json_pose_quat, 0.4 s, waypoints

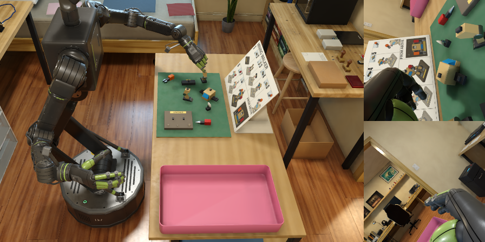R 218 -538 1098, 87 49 4, 49 -87 10, 96, tips 15 -12 123, 21 106 124, 4 106 125, -13 107 122, -28 104 102. L 585 224 921, 51 10 -85, -35 93 -10, 27, tips 16 -18 124, 15 -76 125, 6 -44 74, -10 -40 66, -22 -39 60. Base. Camera 383 -1183 1963, 6 69 -72, 100 -4 4
{"right": {"position": [0.218, -0.538, 1.098], "rotation": [0.150, -0.661, -0.210, -0.704], "gripper": 0.096, "thumb": [0.015, -0.012, 0.123], "index": [0.021, 0.106, 0.124], "middle": [0.004, 0.106, 0.125], "ring": [-0.013, 0.107, 0.122], "little": [-0.028, 0.104, 0.102]}, "left": {"position": [0.585, 0.224, 0.921], "rotation": [0.272, -0.184, 0.945, 0.002], "gripper": 0.027, "thumb": [0.016, -0.018, 0.124], "index": [0.015, -0.076, 0.125], "middle": [0.006, -0.044, 0.074], "ring": [-0.010, -0.040, 0.066], "little": [-0.022, -0.039, 0.060]}, "base": [0.000, 0.000, 0.000]}

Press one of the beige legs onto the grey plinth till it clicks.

{"right": {"position": [0.219, -0.538, 1.098]}, "left": {"position": [0.611, 0.261, 0.921], "rotation": [0.205, -0.094, 0.973, -0.052], "thumb": [0.015, -0.018, 0.124], "index": [0.016, -0.076, 0.125], "little": [-0.021, -0.039, 0.060]}}
